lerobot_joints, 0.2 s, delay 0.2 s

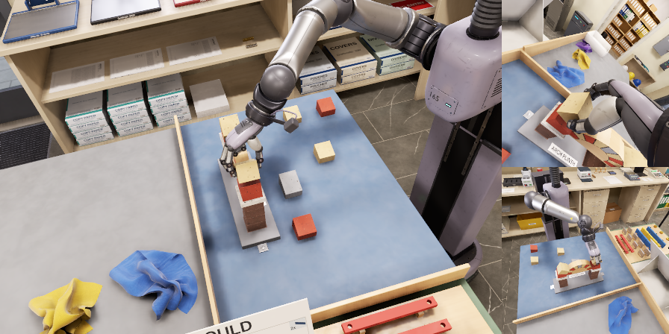R joints 123 18 53 67 -79 -54 64, 666 -60 222, 4 17 -98, 97 -26 0, 43, tips 13 11 105, 20 66 105, 6 66 105, -8 36 47. Torso joints 749. Base. Camera 898 499 868, -27 -63 -73, -86 49 -10
{"j1.pos": 123.0, "j2.pos": 18.4, "j3.pos": 53.0, "j4.pos": 66.7, "j5.pos": -79.0, "j6.pos": -53.7, "j7.pos": 64.4, "grip.pos": 53, "thumb_x.pos": 13.1, "thumb_y.pos": 11.0, "thumb_z.pos": 104.7, "index_x.pos": 20.1, "index_y.pos": 66.3, "index_z.pos": 105.3, "middle_x.pos": 5.5, "middle_y.pos": 66.1, "middle_z.pos": 105.0, "ring_x.pos": -8.1, "ring_y.pos": 35.6, "ring_z.pos": 47.0, "t1.pos": 748.9, "forward.pos": 0.0, "left.pos": 0.0, "turn_left.pos": 0.0}

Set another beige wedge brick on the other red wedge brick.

{"j1.pos": 122.4, "j2.pos": 20.0, "j3.pos": 51.3, "j4.pos": 69.5, "j5.pos": -80.3, "j6.pos": -50.9, "j7.pos": 65.7, "grip.pos": 35, "thumb_x.pos": 14.8, "thumb_y.pos": 33.8, "thumb_z.pos": 100.6, "index_x.pos": 19.0, "index_y.pos": 55.9, "index_z.pos": 104.0, "middle_x.pos": 5.2, "middle_y.pos": 54.6, "middle_z.pos": 102.2, "ring_x.pos": -8.1, "ring_y.pos": 35.7, "ring_z.pos": 46.9, "t1.pos": 748.9, "forward.pos": 0.0, "left.pos": 0.2, "turn_left.pos": 0.0}
